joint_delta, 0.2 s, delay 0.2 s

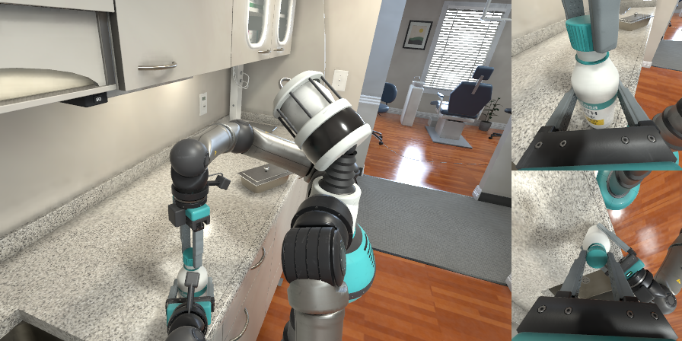R joints 107 -11 -80 86 -74 97 -141, 270 171 184, 0 1 -100, -87 49 1, 37. L joints -19 22 37 138 -82 88 -47, 275 160 88, 43 -82 -36, -88 -47 0, 64. Torso joints 253. Camera 4 595 635, 28 -85 -44, -94 -34 7

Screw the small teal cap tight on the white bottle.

R501504489509501487502491 L500500501500500500500490
